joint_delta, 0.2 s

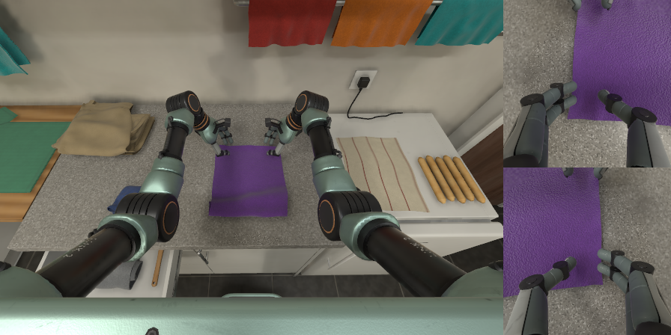R joints 39 -8 57 18 -87 3, 639 -65 196, 12 43 -90, 99 1 13, 30, tips 0 -25 146, 12 23 147, -12 23 147. L joints 38 -6 59 20 -88 2, 639 89 196, 12 -42 -90, -99 0 -13, 31, tips 0 25 145, 12 -23 147, -12 -23 147. Torso joints 840. Base. Head 0 56. Camera 126 0 829, 55 0 -83, 0 -100 0

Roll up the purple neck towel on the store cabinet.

R500500501500500500501t500500500i500499500m500500500 L498500503500499500499t500501500i500500500m500500500 B500500500
